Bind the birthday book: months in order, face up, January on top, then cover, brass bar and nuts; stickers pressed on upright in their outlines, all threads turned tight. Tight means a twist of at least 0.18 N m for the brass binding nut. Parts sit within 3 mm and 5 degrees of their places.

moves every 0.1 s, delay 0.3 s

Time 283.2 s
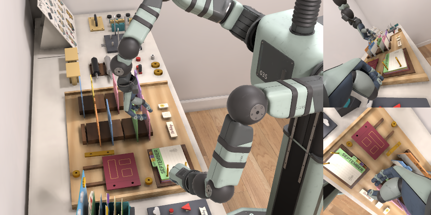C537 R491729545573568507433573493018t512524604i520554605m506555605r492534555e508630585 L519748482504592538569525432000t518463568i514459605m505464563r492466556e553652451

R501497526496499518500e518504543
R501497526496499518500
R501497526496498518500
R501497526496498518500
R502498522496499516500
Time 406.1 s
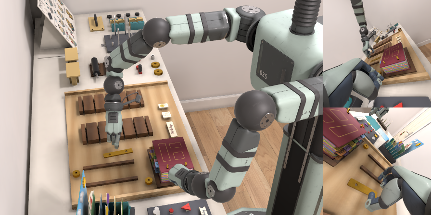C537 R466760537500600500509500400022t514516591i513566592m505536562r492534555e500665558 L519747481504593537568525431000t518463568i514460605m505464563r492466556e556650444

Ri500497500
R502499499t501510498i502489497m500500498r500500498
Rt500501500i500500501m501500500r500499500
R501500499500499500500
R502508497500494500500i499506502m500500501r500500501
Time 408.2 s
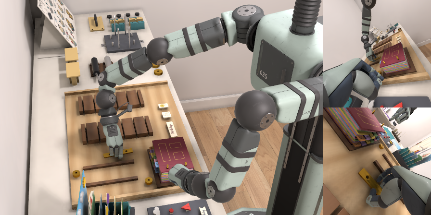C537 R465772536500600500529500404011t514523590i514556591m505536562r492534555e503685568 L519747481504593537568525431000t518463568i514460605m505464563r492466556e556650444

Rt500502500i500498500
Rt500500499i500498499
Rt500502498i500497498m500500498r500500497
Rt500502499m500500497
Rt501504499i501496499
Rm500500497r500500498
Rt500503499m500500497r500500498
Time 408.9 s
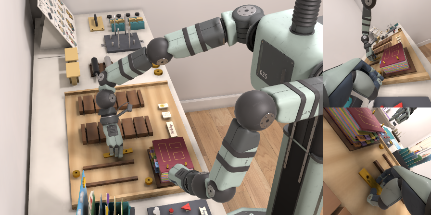C537 R465772536500600500529500404008t514524590i515553591m505536561r492534554e503685568 L519747481504593537568525431000t518463568i514460605m505464563r492466556e556650444

Rr500500498
R502495499m500500497r500500498
R502492499e497490497
R503490499e496486496
R503489500t500504499m500501499r500501499e497487497
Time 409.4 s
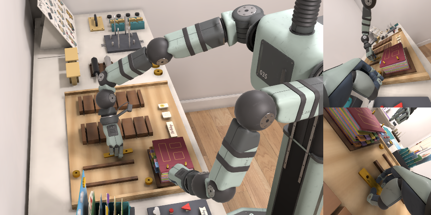C537 R465771536500600500529500404008t515524590i515553591m505536557r492534551e503684568 L519747481504593537568525431000t518463568i514460605m505464563r492466556e556650444

R503488500
R503486500
R502478499
R502469499
R503462499500501500500e497462493
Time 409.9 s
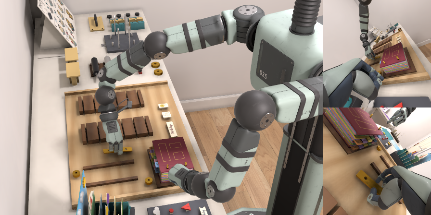C537 R465766536500600500529499404008t514524591i515553592m505537554r492535549e501675565 L519747481504593537568525431000t518463568i514460605m505464563r492466556e556650444

R506459497e500458492
R517466491
R528477485500501500500
R535488480501502500500
R537496478
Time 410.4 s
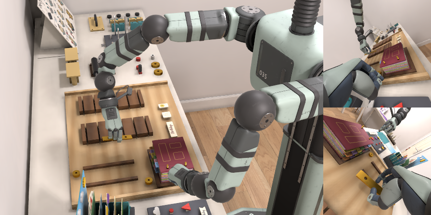C537 R468748534500600499528499404008t514524591i515553592m505537554r492535549e501655558 L519747481504593537568525431000t518463568i514460605m505464563r492466556e556650444

R539499477500501499500
R539499478500502499500
R539499478500502500500
R539499478
R539499479500501500500
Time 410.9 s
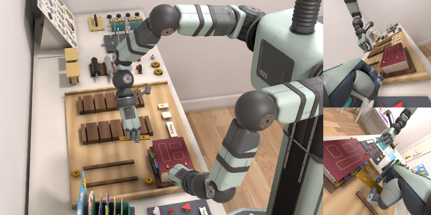C537 R488745523500600500525500403008t514524591i515553592m505537554r492535549e509643541 L519748481504593537568525431000t518463568i514460605m505464563r492466556e556650444

R538499479500502500500e515489485
R538501478500502500500e510487495
R535502480t501504498i500496498r500501499e506489499
R527508486500501500500e500498501
R516513492
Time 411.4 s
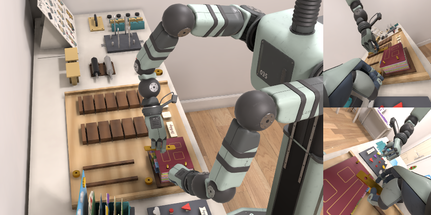C537 R508745511500600500522500402008t514524591i515553592m505537554r492535549e517636531 L519747480504593537568525431000t518463568i514460605m505464563r492466556e556650444

R507509496
hold
hold
R502499501
hold
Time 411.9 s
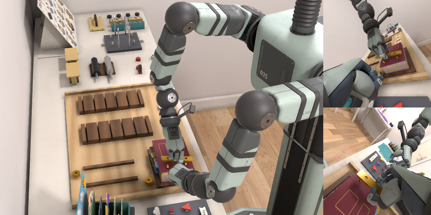C537 R516749506500600500521500402008t515524591i515553591m505537554r492536548e518637530 L519747480504593537568525431000t518463568i514460605m505464563r492466556e556650444

hold
R500502501501500495500
R499505500503500490500
R499505500503500488500
R499504500503499488500
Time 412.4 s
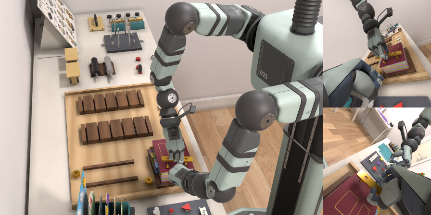C537 R516749506501600500521500402008t515524591i515553591m505537554r492536548e517638530 L519747480504593537568525431000t518463568i514460605m505464563r492466556e556650444

R500503500502499493500
hold
hold
hold
R501503500500501499500
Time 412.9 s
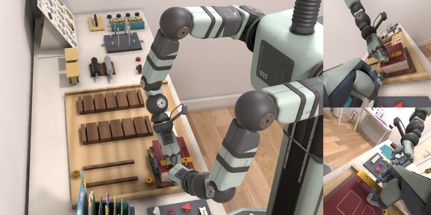C537 R516752506518598506522501403008t515524591i515553591m505537554r492536548e514642532 L519748481504593537568525431000t518463568i514460605m505464563r492466556e556650444

R500507500
R500510500500500499500
R501511500
hold
R501501500
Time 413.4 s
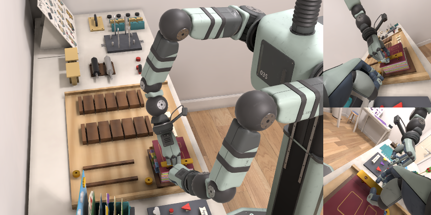C537 R516754506519598505522501402008t515524591i515553591m505537554r492536548e513645533 L519747480504593537568525431000t518463568i514460605m505464563r492466556e556650444

hold
hold
R501500501t500503499i500497499
Rt500501500i500499500
Rt500499500i500501500
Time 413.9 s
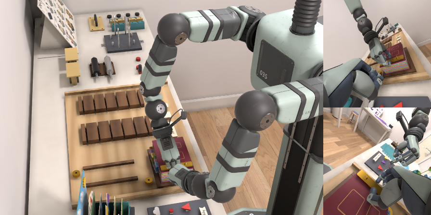C537 R516756506520598505522501402008t515524591i515553591m505537554r492536548e512646533 L519747481504593537568525431000t518463568i514460605m505464563r492466556e556650444

hold
Rt500498500i500502500
Rt499496500i499505500m500499503r500499503
Rt499494500i499507500m500500505r500499504
Rm500499506r500499505
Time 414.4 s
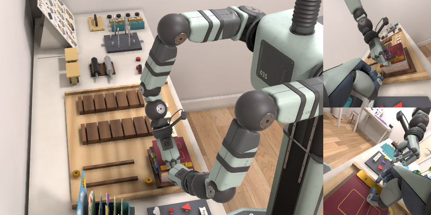C537 R516756506520598505522501402009t515523591i515554592m505537554r492536548e512647533 L519747480504593537568525431000t518463568i514460605m505464563r492466556e556650444

Rm500500505r500499504
Rt500499500r500499503
R501498500m500500502r500499502
R501491500
R501483500
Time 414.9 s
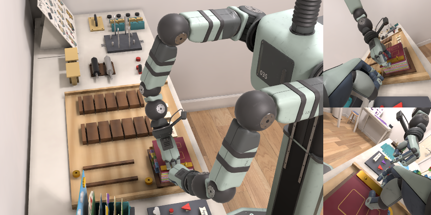C537 R516756506520598506522501402018t514518591i514560592m505536561r492534554e512647533 L519747480504593537568525431000t518463568i514460605m505464563r492466556e556650444

R499479501
R496478500499500501500
R489477498499500503500
R483477497499500505500
R483479497499500505500
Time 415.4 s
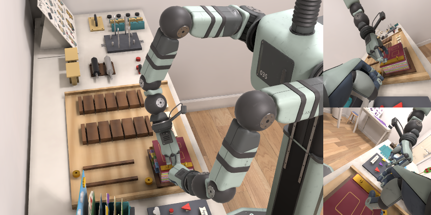C537 R515748506519598505522501402018t514518591i514561592m505536562r492534555e514639533 L519747480504593537568525431000t518463568i514460605m505464563r492466556e556650444

R486483498499500504500
R493490499
R498497500500500501500
hold
hold
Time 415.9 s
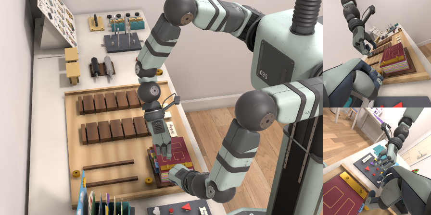C537 R507739504512599503522501402018t514518591i514561592m505536562r492534555e517631535 L519747480504593537568525431000t518463568i514460605m505464563r492466556e556650444

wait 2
Rt500500501i500501502m500500501
Rt500496507i500507508m500501510
Rt500486513i501518513m499512529
Rt499476512i504524511m499531540
Rt500476506i506520504m500549532
Rt499485501i505510500m501539516
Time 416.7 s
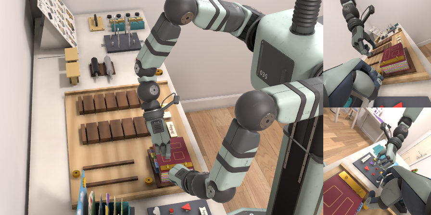C537 R507739504512599504522501402022t514516594i514565597m505536568r492534555e517631535 L519747481504593537568525431000t518463568i514460605m505464563r492466556e556650444

Rt499493499i503503499m501525502
Rm501512499
hold
R497504500500500501500t500504501i501497500m500494500
R491513499499501503500t500507501i500494500m500488500
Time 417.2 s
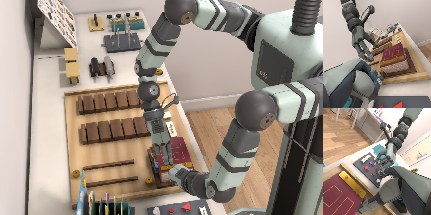C537 R507739504512599504522501402081t513490604i519587605m505584605r492534555e517631535 L519747480504593537568525431000t518463568i514460605m505464563r492466556e556650444

R484523497498501505500t500510501i500492500m500487500
R478530496498500506500t500511500i500493499m500489500
R477530496498500506500t500511500i500493499m500490500
R481525497498500505500t500511500i500491500m500489501
R488516498499500504500t500511500i500490500m500495500
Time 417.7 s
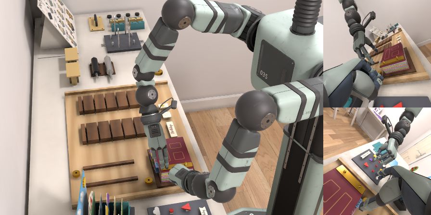C537 R501746503507600502521500402067t513498605i520578606m505577605r492534555e513640535 L519747480504593537568525431000t518463568i514460605m505464563r492466556e556650444

Rt500504500i500495500m500495500
Rt500504500i500496500
R502499501t500503500i500496500
Ri500497500m500498500
Rt501516497i500492499m500492498r500500499
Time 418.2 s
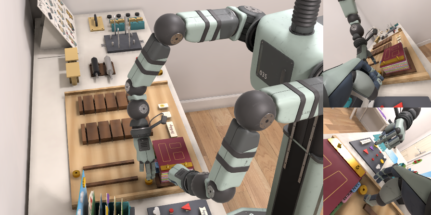C537 R494756501500600500521500402042t513511605i520567605m505565605r492534555e510648536 L519747481504593537568525431000t518463568i514460605m505464563r492466556e556650444

Rt500501500i500499500m500499500r500500501
Rm500501500
R501499501m500504501
hold
Rt500499500
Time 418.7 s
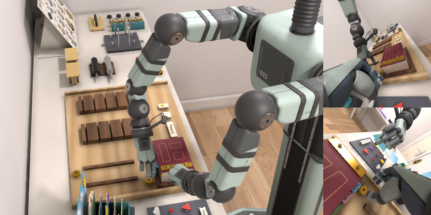C537 R494756501500600500521500402028t513520604i520562605m505560604r492534555e510648536 L519747481504593537568525431000t518463568i514460605m505464563r492466556e556650444

hold
R501502500
R502511500499500500500
R502519501
R501521501499500500500
R501519500
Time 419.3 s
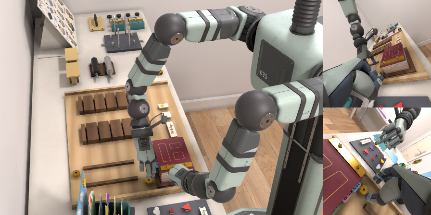C537 R494758501500600500521500402036t513515605i520563605m505563605r492534556e510650536 L519747480504593537568525431000t518463568i514460605m505464563r492466556e556650444

R501514500
R501510500
hold
hold
Rt500502500i500498500m500498500
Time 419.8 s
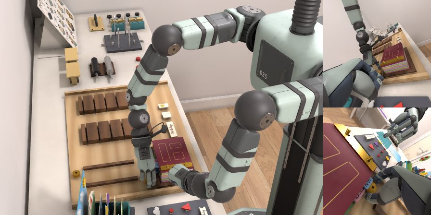C537 R494767501500600499521499402036t513515605i520563605m505563605r492534556e508659537 L519747481504593537568525431000t518463568i514460605m505464563r492466556e556650444

Rt500505500i500495500m500495500
Rt500505500i500495500
Rt500505500i500494500m500495500
Rt500505500i500494500m500495500
Rt500504500
Rt500501500i500499500m500499500
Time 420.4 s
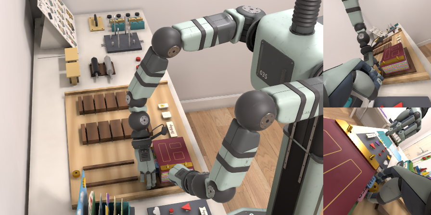C537 R494768501500600499521499402028t513519605i520559605m505559605r492534556e508659537 L519747481504593537568525431000t518463568i514460605m505464563r492466556e556650444

R501500500t501510497i500495498m500496498r500500499
Rt502521493i499490497m500491496r500500497
Rt503527490i498487496m500488495
hold
Rt502524491i498487496m499487495r500500498
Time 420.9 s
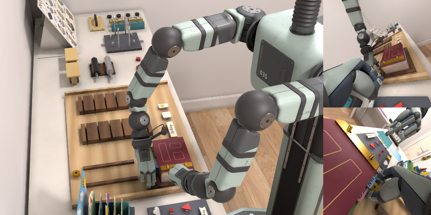C537 R494768501500600499521499402018t513523604i520554605m505555605r492534555e508659537 L519747481504593537568525431000t518463568i514460605m505464563r492466556e556650444

Rt501522492i499488496m499488496r500500498
Rt501517494i499491497m499491497r500500498
Rt500513496i499494498m500494498r500500498
R501498501t500508498i499496499m501496499r500500498
R501491501t500506499i499497499m501497499r500500498
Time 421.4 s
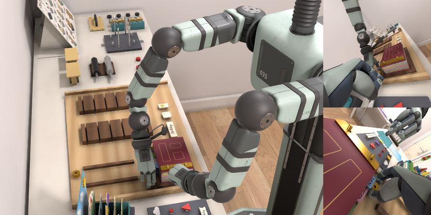C537 R494768501500600499521499402017t513524604i520553605m505554605r492534552e508659537 L519747481504593537568525431000t518463568i514460605m505464563r492466556e556650444

R501481500t500506499r500501498
R501470500t500506499i499497499m500497499
R503462501i499498499
R508459502r499501500
R516460504
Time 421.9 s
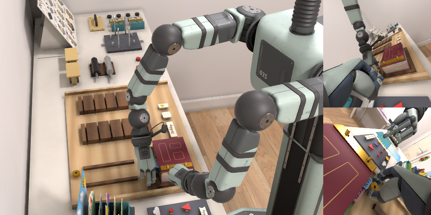C537 R494762501500600499521499402019t513522605i520553605m505555605r492534549e509652536 L519747481504593537568525431000t518463568i514460605m505464563r492466556e556650444

R530474507t500508498i500497500
R543489510t500510497i500496499m500496498r500501499
R548497511501500500500i499495499m500495498
R545499511
R537500509t501510497r500500499e502495501
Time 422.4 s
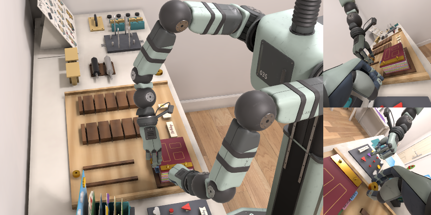C537 R503745504500600499521499402019t513523605i520554605m505555605r491535548e516635534 L519747481504593537568525431000t518463568i514460605m505464563r492466556e556650444

R529500507t501511497i499494498m500494498e499497504
R515499504t501512497
R505499502m500493498
hold
R501500500
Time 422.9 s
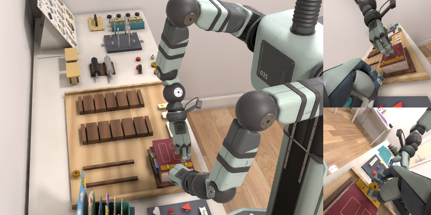C537 R523745508500600499521500402018t513523604i520553605m505555605r491536547e518632533 L519747481504593537568525431000t518463568i514460605m505464563r492466556e556651444

R501501500 L500499502501501500500
R502505500i499495499m499494498 L495499510503505502500
R503509500500499499500t501511497 L490499518506509504500
R502509500 L486499525508512505500
R500506500t500510498m500495498 L484498527509513506500
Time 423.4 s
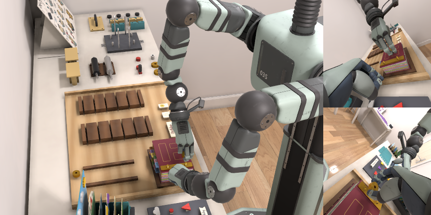C537 R524745508500600500521500402018t513523604i520553605m506555605r491536547e518633532 L518747481504592538567526430000t518463568i514460605m505464563r492466556e556652444

R501505501t500509498i499496499 L483498528510514507500
R502504501 L483498528510514507500
R501504500t500508498m501496498 L485499528509513506500
R501504500i500497499 L486502528508512505500
R501504501t500507498m500497499 L489508524506508504500
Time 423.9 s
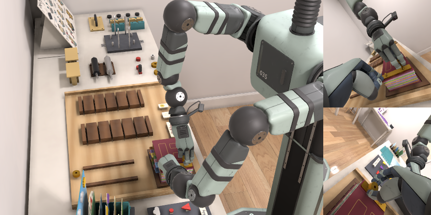C537 R524750508501600500522499402018t513523604i519553605m505555605r491536547e516637532 L508747497506585553543546422000t518463568i514460605m505464563r492466556e554670446

R501505501t500509498i500497499 L493513518503503502500
Rt500511497i499496499m500495499 L497513512
R501501500500504500500t500512497i499496499m500494498 L499512507500500501500
R501499499500520501500t500509497 L501510503
R501500499500536501500t499505499i500499500m500496499 L502509501
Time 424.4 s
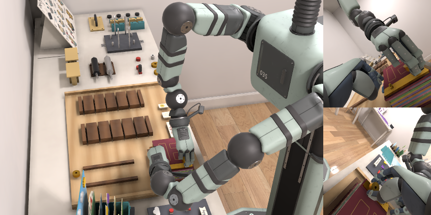C537 R524752508501600500522499402015t513525604i520551605m505554605r491536547e515639532 L503752508509580559530555422000t518463568i514460605m505464563r492466556e558693455

R501500499500542501500e505497494 L502505500
R501500500500541500500e504495497 Li500501500
R500499500500535500500t499506499e505494497
R500499500500528500500t500504499m500497499r500500501e507495493
R500499501500524500500t500503499i501500500r500499502e509500489 L502501501
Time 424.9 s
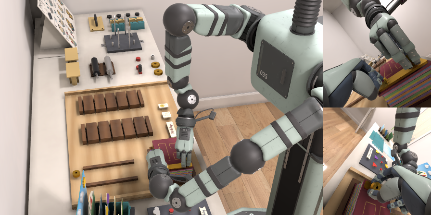C537 R524752508500600500471500404015t513525604i519551605m505554605r491536547e517638531 L503755509508580560529555422000t518463568i514459605m505464563r492466556e560699458

R500499501500524500500t500502499i500501500m500498499r500499503e510506485
R500499501500525500500t499501500r500499503e510513482
R500499500501526501500m500499499r500499503e508519482
R500500500501527501500t499502500i500499500m500497499e507522484 Li500502499
R499500501500531501500t500504499e504522488
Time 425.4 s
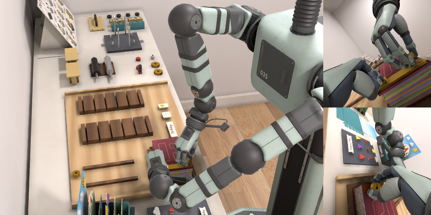C537 R525752508501600499425500434016t513524604i520552605m506554605r491535550e521639525 L503755509508580560529555422000t518463568i514459605m505464563r492466556e560699458

R499500502500538501500t500503500m500498500e506520488
R500499502500538501500t500502500 Li500501500
R500499502500523501500t499500500i500501500m500499500
R500500501500508500500t500499500m500500499
R500500501i500502500m500501500 Li500502499
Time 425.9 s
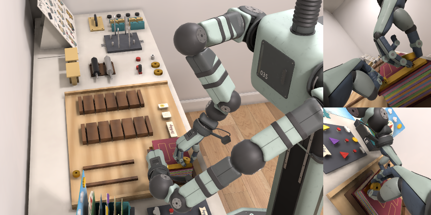C537 R524752508500600499401500483016t512524604i520551605m506554605r491534551e525649517 L502755509508580560529555422000t518463568i515460604m505464563r492466556e560699458

Rt500499500i500502500m500502500
Rt500498500i500502500m500502500
Rt500496500i500504500m500504500
Rt500495500i500507500m500505500r500500501
Ri500507500r500500503
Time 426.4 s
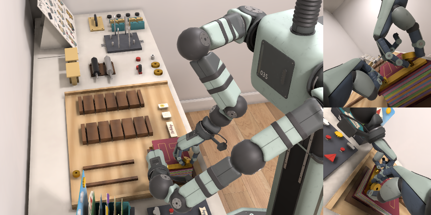C537 R524752508500600499400500497020t512522605i520553605m506556605r491534551e526649517 L502755509508580560529555422000t518463568i515461604m505464563r492466556e560699458

hold
R501499501r500500503 L503500501
R501492501 L503492500
R500483501 L503483496
R500478506 L506478484499499500500
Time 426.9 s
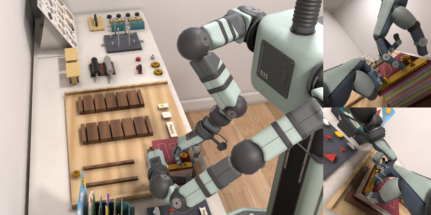C537 R524752508500600500400500497030t512518605i520561605m506561605r491534554e526649517 L503755509508580559529555422000t518463568i515461604m505464563r492466556e560699458

R500478511 L510479472499498499500
R499480513e499478510 L515485469496494497500e495454475
R498483514e504477507 L518494473493490495500e495446481
R499489510e504484505 L519498476491487494500
R500496505 L519501478490486493500
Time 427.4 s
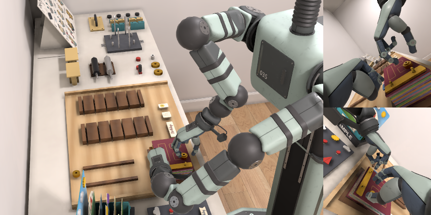C537 R523742512500600499400500496031t512517605i520561605m506561605r491534555e525639520 L506747498507582557534552422000t518464568i515462604m505464563r492466556e556680448

L518502479490486493500
L518503480490487494500
L517502482491488494500
L515501484492489495500
L510501490495493497500
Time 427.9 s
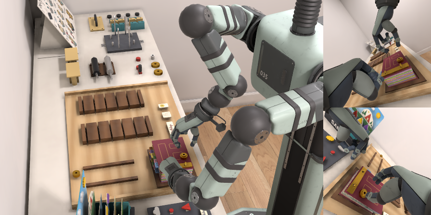C537 R523739514500600500400500497031t512517605i520561605m506561605r491534555e527635521 L514747486504589545557535426000t518464568i515462604m505464563r492466556e555657444

hold
hold
hold
hold
hold
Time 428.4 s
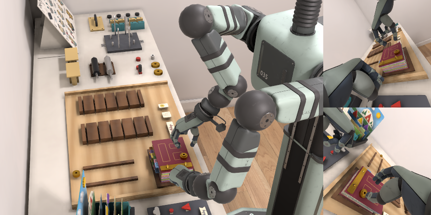C537 R523739514500600500400500497031t512517605i520561605m506561605r491534555e527635521 L520748480504593537568524431000t518464568i515462604m505464563r492466556e556651444

L501499502
L500499503
hold
hold
hold
Ri500501501m499500500
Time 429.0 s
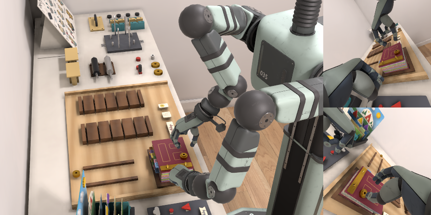C537 R523739514500600500400500497031t512517605i520561605m506561605r491534555e527635521 L519748481504593537568524431000t518464568i515462604m505464563r492466556e556651445

Rt500494501i499508502m499494497
Rt501485501i497517501m498481483
Rt500477499i496523499m500476466
Rt500477498i495521497m501483466
Ri495513497m501494474
Ri497505498m500498490
Rm500499495
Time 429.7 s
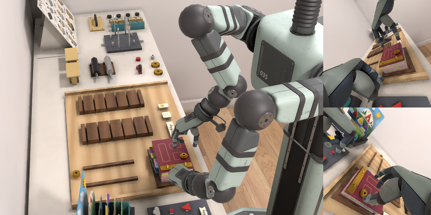C537 R523739514500600500400500497046t512501605i517581606m504539582r491534555e527635521 L519748481504593537568525431000t518464568i515462604m505464563r492466556e556651445

Rm500500497
R501499501501497501500t501507501i500498501
R501499502501490501500t501511501i500494501
R501499502502484502500t500513501i499491502
R501500503502482503500t500512500i500489501
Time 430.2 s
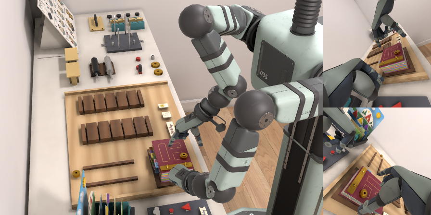C537 R523739514500600500400500496060t512490603i513589604m505536563r491534555e527635521 L519748481504593537568525431000t518464568i515462604m505464563r492466556e556651445

R502500503502482503500t500512500i500489500
R502500502501482502500t500512500i500489500
R501500502502482502500t500507500i500490500
R501499503502482502500t500502500
R501499503502482503500t500508499i500493499m500500499r500500499
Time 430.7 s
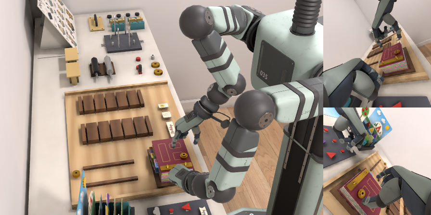C537 R523739515495600503406496466035t513508604i513574605m505537562r491534555e526635521 L519748481504593537568525431000t518464568i515462604m505464563r492466556e556651445

R501500503501483502500t500498500i500499500m501500500r501500500
R502500503502482502500t500501500i500498500m500500501e473503530
R502500503502482502500t500506499i500492499m500500501e465506544
R502501502502483502500t501521495i502479495m500500498r500500498e456518563
R502501502502484502500t500501500i500499500m500500499r499500500e455531582
